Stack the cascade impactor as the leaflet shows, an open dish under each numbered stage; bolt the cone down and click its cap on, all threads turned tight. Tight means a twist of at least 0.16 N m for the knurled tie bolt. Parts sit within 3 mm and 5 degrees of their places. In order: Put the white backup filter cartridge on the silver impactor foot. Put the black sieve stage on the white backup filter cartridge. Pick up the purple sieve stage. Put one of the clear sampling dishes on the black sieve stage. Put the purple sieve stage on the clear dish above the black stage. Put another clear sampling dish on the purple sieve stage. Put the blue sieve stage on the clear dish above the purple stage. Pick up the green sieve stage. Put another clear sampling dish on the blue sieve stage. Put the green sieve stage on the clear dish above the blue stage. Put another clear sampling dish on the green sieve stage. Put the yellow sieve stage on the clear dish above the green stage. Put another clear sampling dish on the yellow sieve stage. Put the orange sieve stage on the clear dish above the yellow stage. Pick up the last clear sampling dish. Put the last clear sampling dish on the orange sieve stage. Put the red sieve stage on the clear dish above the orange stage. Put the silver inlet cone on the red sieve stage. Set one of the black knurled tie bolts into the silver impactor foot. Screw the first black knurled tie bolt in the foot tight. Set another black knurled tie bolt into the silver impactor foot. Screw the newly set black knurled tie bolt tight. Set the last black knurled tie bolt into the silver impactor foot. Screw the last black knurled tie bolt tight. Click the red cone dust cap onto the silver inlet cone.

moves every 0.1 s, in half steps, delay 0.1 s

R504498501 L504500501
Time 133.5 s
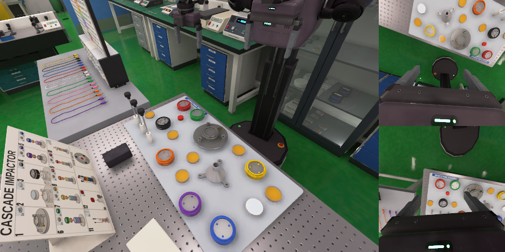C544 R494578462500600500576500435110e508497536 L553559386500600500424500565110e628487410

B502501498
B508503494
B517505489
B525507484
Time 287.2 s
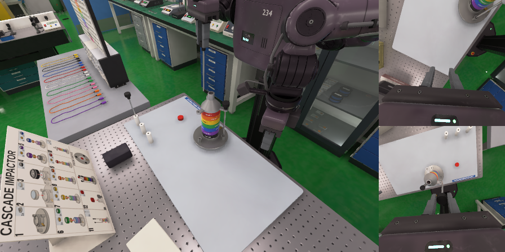C544 R509559409499600500454500589027e500483486 L547600333500600500552500585035e619519325

R506518501
R500512502
R501506504
R503502505
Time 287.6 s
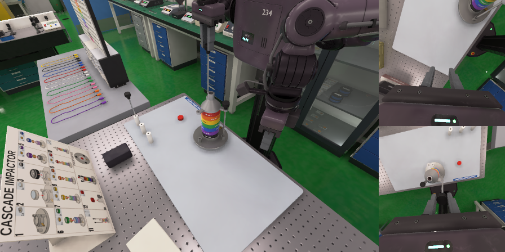C544 R512562408500600499451501587027e497485485 L547600333500600500552500585035e619519325

hold
hold
hold
hold
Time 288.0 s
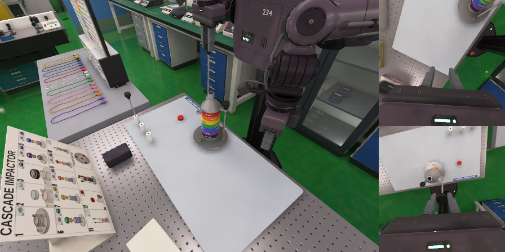C544 R512563408500600499451501587027e497485485 L547600333500600500552500585035e619519325

hold
R502504500
R502510499498500500500
R502512500
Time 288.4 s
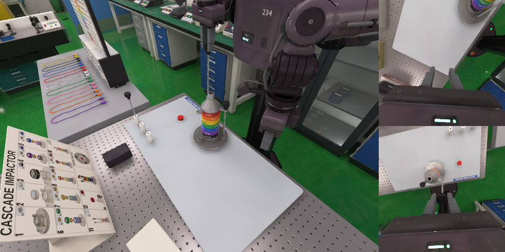C544 R512563408500600499451501587027e497485485 L547600333500600500552500585035e619519325

R499512504
R499518504
R501526504
R501546502
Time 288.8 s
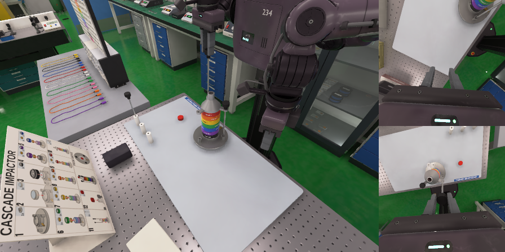C544 R512566408500600499451501587027e495487484 L547600333500600500552500585035e619519325

R501566502
R499578504
R499576504e476524473
R501558504e485518478
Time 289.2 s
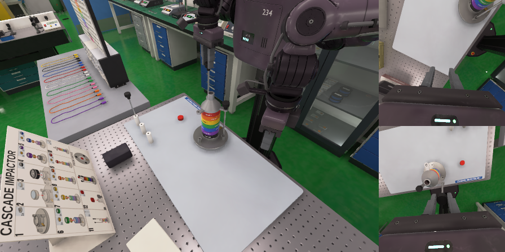C544 R512580408500600499451501587027e490491480 L547600333500600500552500585035e619519325

R501538504e489514485
R501522502
R501510502
hold
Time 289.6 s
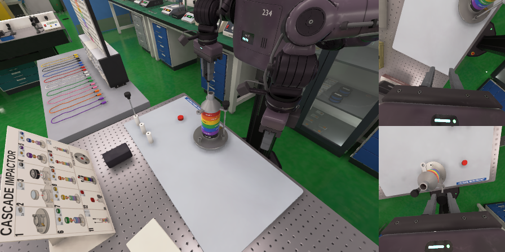C544 R512590408500600499451501587027e487494477 L547600333500600500552500585035e619519325

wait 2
R501498504
R501502504
R501524504
R501548504498500500500
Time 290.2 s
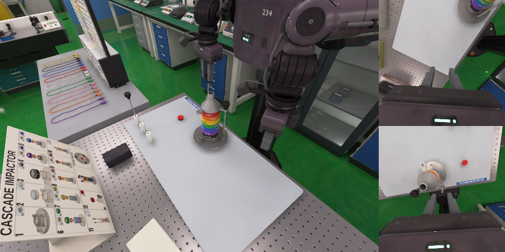C544 R512591408500600498451501587027e487495476 L547600333500600500552500585035e619519325

R499556504
R499552504
R501536504
R501520502
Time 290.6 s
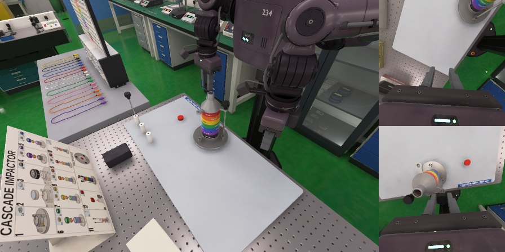C544 R511602408500600498451502587027e483500472 L547600333500600500552500585035e619519325

R503514503e501502488
R501512502
R500508502
R499506504
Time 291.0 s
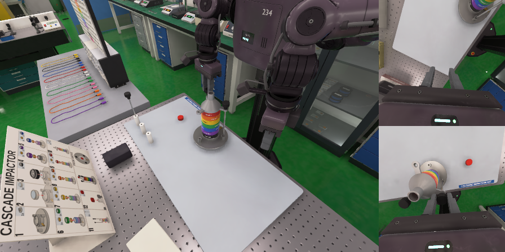C544 R512606408500600498451502587027e483501470 L547600333500600500552500585035e619519325

R500504502
R500504502500508500500
R499504504500546500500
R501504506500588500500
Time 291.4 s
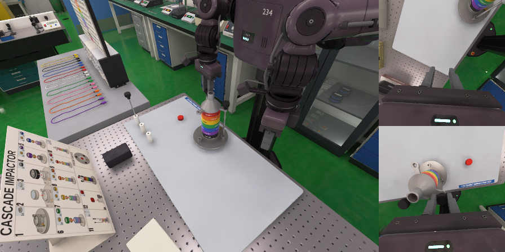C544 R512606408500600498453502588027e483501469 L547600333500600500552500585035e619519325

R501504506498606500500e488520497
R502504507498610500500
R504504507498612500500
R504504507498612500500e489520493
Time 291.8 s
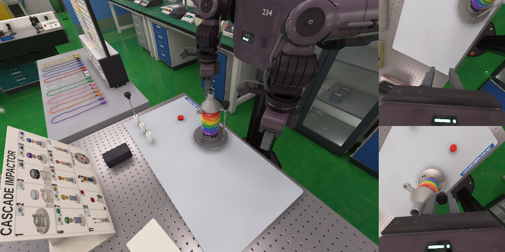C544 R512607409499600499524502597027e480505469 L547600333500600500552500585035e619519325

R507504506498612500500
R507504506498612500500
R507504504498610500500e492522490
R507504504500610500500e492518490
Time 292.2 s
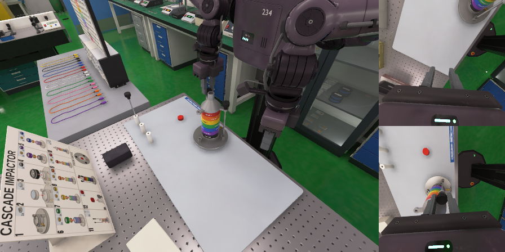C544 R512607409498600500588502547027e477509468 L547600333500600500552500585035e619519325

R508504502500610500500e490522489
R508504500500604500510e493522488
R508504500500574500508e494516492
R506504501500538500500
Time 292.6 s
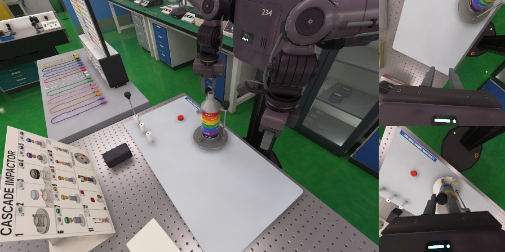C544 R513607409498600501595502469027e476512467 L547600333500600500552500585035e619519325

R506504501500514500500
hold
hold
hold
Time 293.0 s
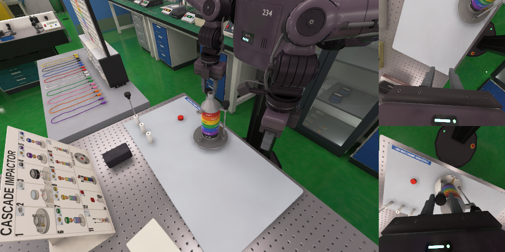C544 R514607409499600502588502453035e475514466 L547600333500600500552500585035e620519325

hold
hold
hold
R501500502500456500500
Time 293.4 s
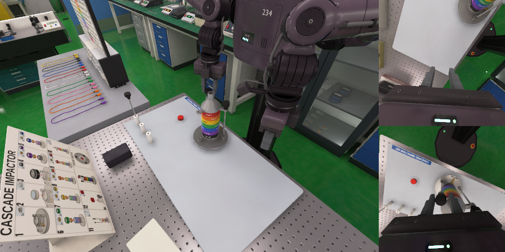C544 R514607409499600502588502453035e475514466 L547600333500600500552500585035e619519325

R500500502500412500500e508484502
R500498502498398500500
R501498502500396500500
R501498502500396500500e510482502
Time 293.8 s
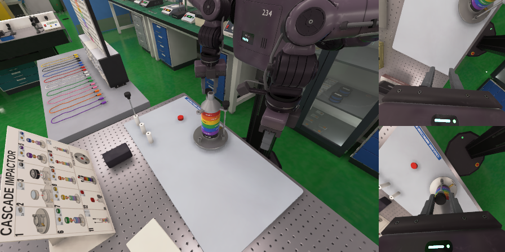C544 R513607409498600500599502513035e477511467 L547600333500600500552500585035e619519325

R502498500500396500500
R502498500500396500500
R500500502500396500500e509482504
R499500504500396500500
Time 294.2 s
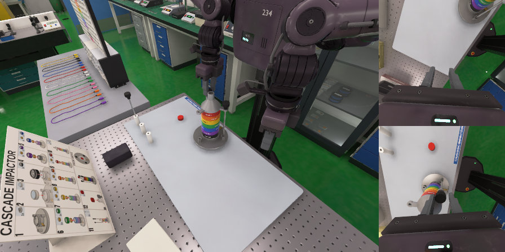C544 R513607409498600499561501579035e479508467 L547600333500600500552500585035e619519325

R499498504500396500500
R501498504500396500500e512482503
R501498502500396500500
R500498502500396500500
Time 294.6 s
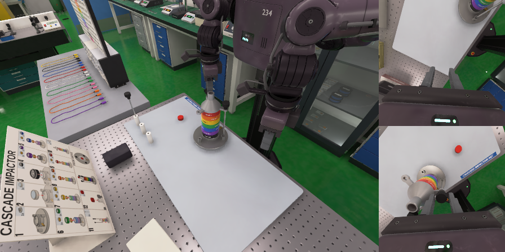C544 R513607409499600499486501599035e481504468 L547600333500600500552500585035e619519325

R500498502500396500500e514482501
R500498502500396500500
R499498504500396500500e517480498
R499500504500396500500
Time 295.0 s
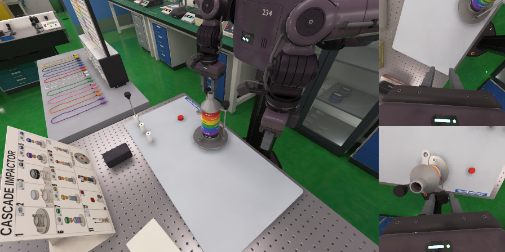C544 R513607409500600499420501560035e484500469 L547600333500600500552500585035e619519325

R501500504500396500500
R501498502500396500500e521480497
R500498502500396502500
R500498502500396502500
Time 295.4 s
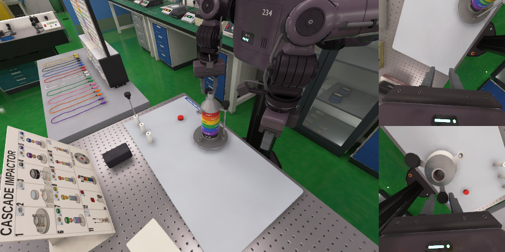C544 R513607409500600500401500485035e488495468 L547600333500600500552500585035e619519325

R501498504500396500500e522482495
R500498502500396500500
R500498502500398500500
R500500502500398500500e526482494
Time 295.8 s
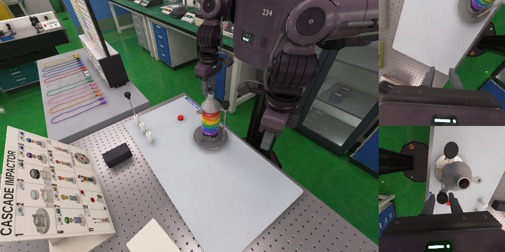C544 R513607408500600500441500419035e494491467 L547600333500600500552500585035e619519325

R499500504500396500500
R501498504500396500500
R501498502500396500500
R500498502500396500500e529482491
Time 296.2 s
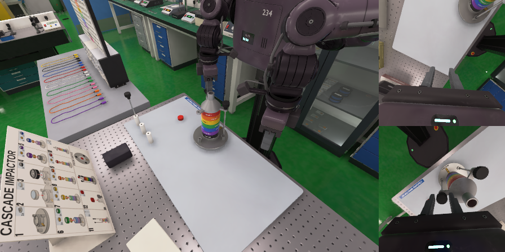C544 R513607409500600500516500401035e499487466 L547600333500600500552500585035e619519325

R500498502500402500465
R499498504500432500500
R499500504500466500500
R499500504500488500500
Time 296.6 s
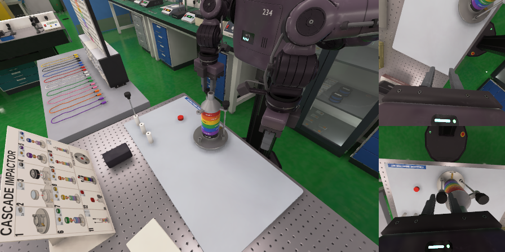C544 R512607408500600500569500428027e505484465 L547600333500600500552500585035e619519325

hold
hold
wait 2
R501500502498546500500
R501500502498592500500
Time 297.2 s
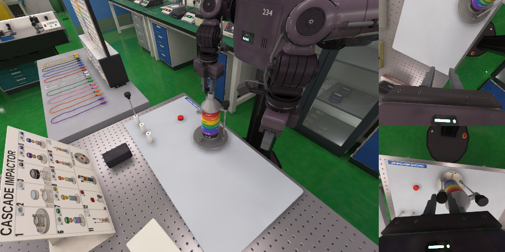C544 R512607408500600500568500427027e505484465 L547600333500600500552500585035e619519325

R501500502498608500500e473518502
R501500502498610500500
R501500502498610500500
R501500502498610500500e470520503
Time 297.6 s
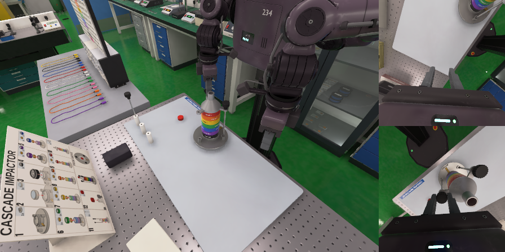C544 R512607409499600500493500400027e499487466 L547600333500600500552500585035e619519325

R501500502498610500500
R501500502498610500500
R501500502498610500500e475520502
R500500502498610500500
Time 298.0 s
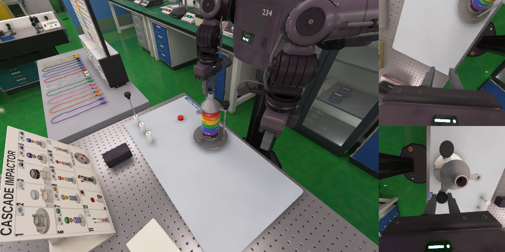C544 R512607409500600500422500438027e493491467 L547600333500600500552500585035e619519325

R500500502498610500500
R500500502498610500500e479520501
R500500502498610500500
R500500502500610502500
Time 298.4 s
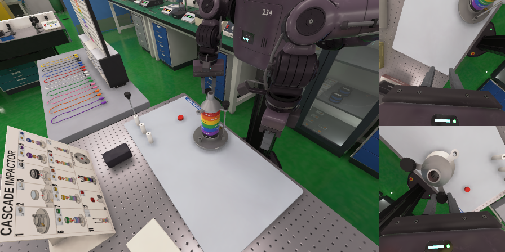C544 R513607409500600500401500516027e488496468 L547600333500600500552500585035e619519325

R500500502500610500500
R500500502498610500500e484520500
R500500502500610500500
R500500502500610500500
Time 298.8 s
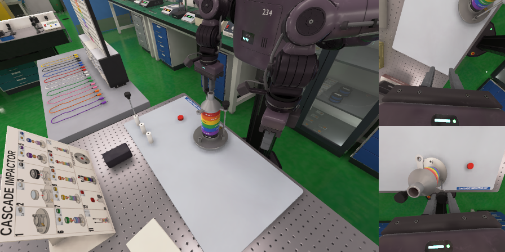C544 R513607409500600500446500584027e484500468 L547600333500600500552500585035e619519325

R500500502500610500500e484522498
R500500502500610500500
R500500502500610500500e488520497
R500500502500610500500
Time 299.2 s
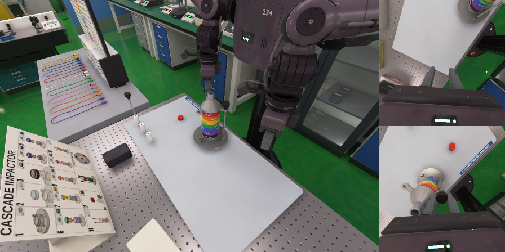C544 R513607409500600500526500597027e480505468 L547600333500600500552500585035e619519325

R500500502500610500500
R500500502500610500500e488518497
R500500502500610500500
R500500502500610500500
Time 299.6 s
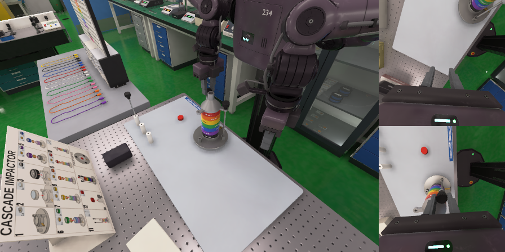C544 R513607408500600500589500546027e477509468 L547600333500600500552500585035e619519325

R500500502500610500500e490518498
R500500502498604500510
R500500502500572500508
R500500502500536500500
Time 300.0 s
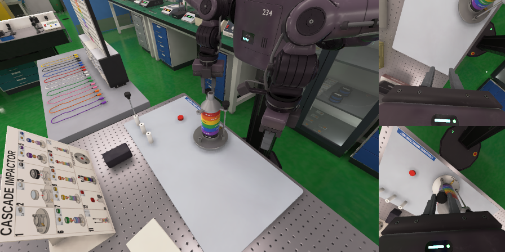C544 R512607408500600500595500470027e475514468 L547600333500600500552500585035e619519325

hold
R501500502
R503500505500500500500
R503498505
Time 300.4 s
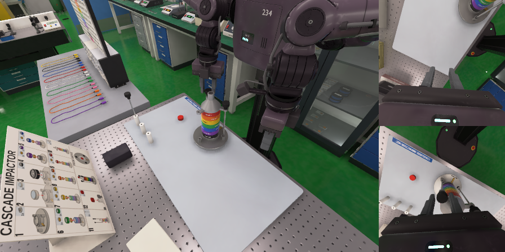C544 R512607408500600500592500461035e474515468 L547600333500600500552500585035e619519325

hold
hold
hold
R501500502500454500500e506488499
R501500502500408500500
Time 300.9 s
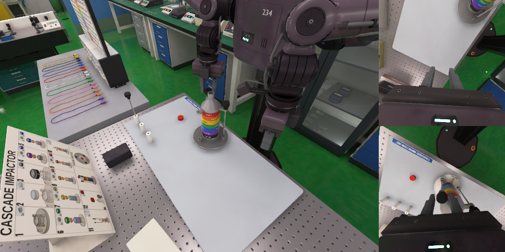C544 R512607408500600500592500461035e475514468 L547600333500600500552500585035e619519325

R501498504500390500500
R501498502500390500500e510480500
R500498502500390502500
R500500502500390502500
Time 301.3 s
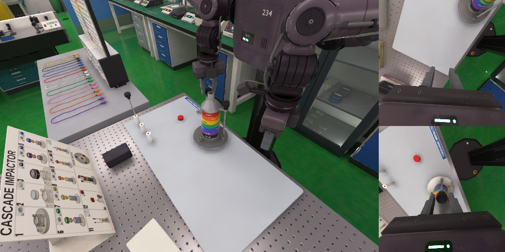C544 R513607408500600500594500535035e477510468 L547600333500600500552500585035e619519325

R501500504500392500500e512480501
R501498504500392500500
R501498502500390500500
R501500502500390500500e515480499
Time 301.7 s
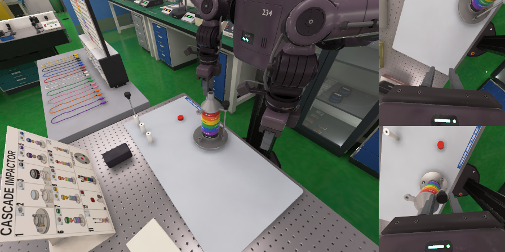C544 R512607408500600500538500593035e479506468 L547600333500600500552500585035e619519325

R500500502500392500500
R499498504500392500500
R501498504500390500500e516478500
R501498504500390500500
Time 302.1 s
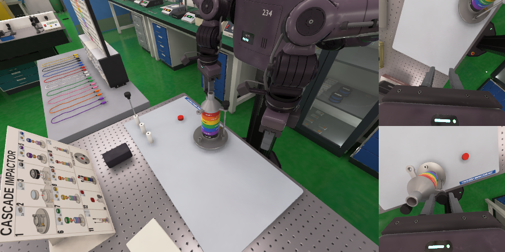C544 R512607408500600500457500590035e482502468 L547600333500600500552500585035e619519325

R501498502500392500500
R501500502500392500500e517480498
R500500502498390500500
R501498502498390500500
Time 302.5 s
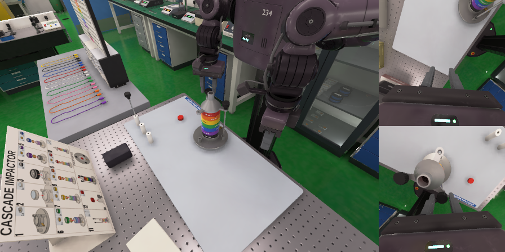C544 R512607408500600500404500529035e487497468 L547600333500600500552500585035e619519325

R501498504500390500500e524478495
R499498504500390502500
R500498502500392502500
R501500502500392500500e524482494
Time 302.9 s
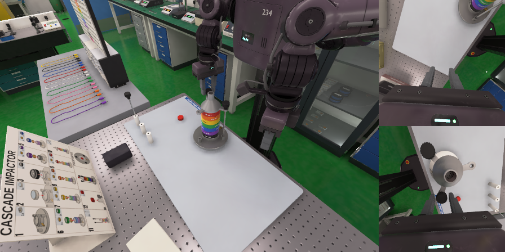C544 R512607408500600500414500449035e491492468 L547600333500600500552500585035e619519325

R501500502500392500500
R499498504500390500500
R499498504500390500500
R501498504500390500500e531482491
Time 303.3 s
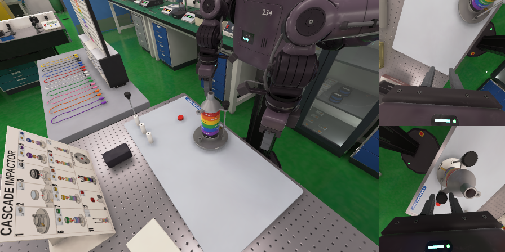C544 R512607408500600500479500402035e497488467 L547600333500600500552500585035e619519325

R501500504500390500500
R501500502500396500465
R501500502500430500500
R500498502500466500500
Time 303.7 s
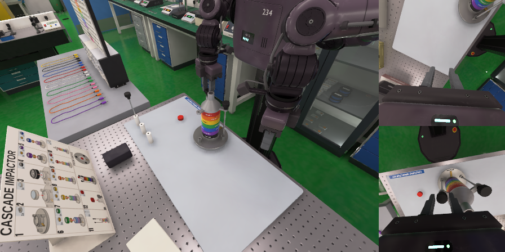C544 R513607409500600500557500418035e503485466 L547600333500600500552500585035e619519325

R499498504500486500500
hold
hold
hold
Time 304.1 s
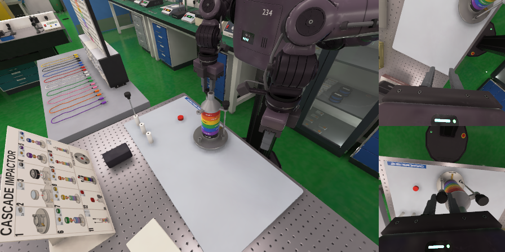C544 R512607408500600500570500429027e504484466 L547600333500600500552500585035e619519325

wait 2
R501500504500548500500
R501500504500594500500e479514501
R501500504500608500500
R501500502500608500500
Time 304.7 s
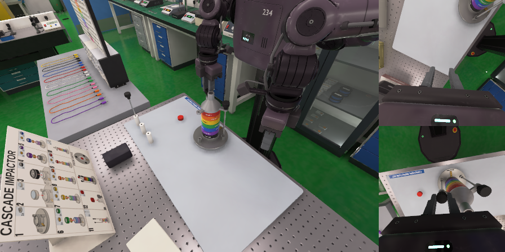C544 R512607408500600500541500409027e502485466 L547600333500600500552500585035e619519325

R501500502500610500500
R501500502500610500500e473518500
R501500502498610500500
R501500502498610500500
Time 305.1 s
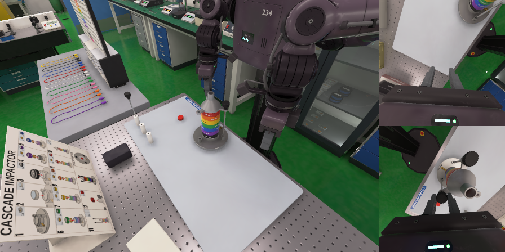C544 R512607409500600500461500408027e495489467 L547600333500600500552500585035e619519325

R501500502500610500500e477520501
R501500502498610500500
R501500502498610500500
R500500502500610500500e478520497
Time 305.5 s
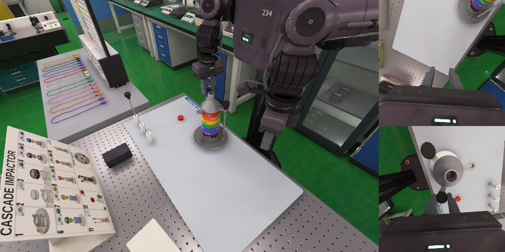C544 R512607409500600500405500467027e490494468 L547600333500600500552500585035e619519325

R500500502500610500500
R500500502498610500500
R500500502498610500500e482520500
R500500502500610500500
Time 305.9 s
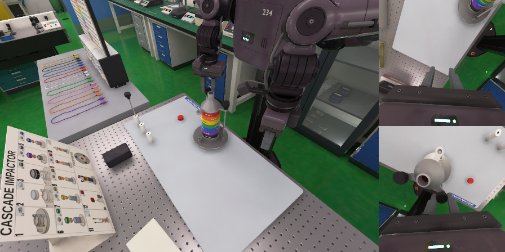C544 R513607409500600500412500548027e485499468 L547600333500600500552500585035e619519325

R500500502500610500500
R500500502498610500500e485522501
R500500502498610500500
R500500502498610500500
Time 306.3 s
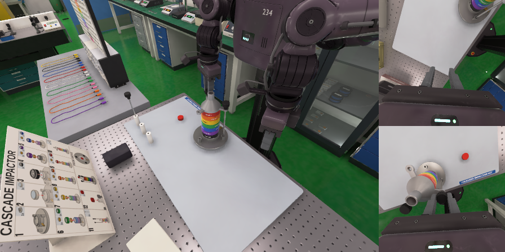C544 R513607409500600500477500597027e482503468 L547600333500600500552500585035e619519325

R500500502498610500500e486520499
R500500502498610500500
R499500504498610500500
R499500504498610500500e488520499
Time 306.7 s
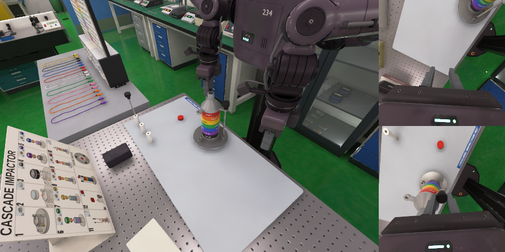C544 R513607408500600500556500583027e478507468 L547600333500600500552500585035e619519325

R499500504500610500500
R499500504500610500500
R499500504500610500500e492518498
R499500504500604500510
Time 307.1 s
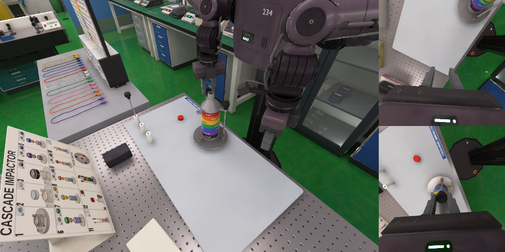C544 R513607408500600500599500514027e475512468 L547600333500600500552500585035e619519325

R501500504500572500508
R501500504500536500500
hold
hold
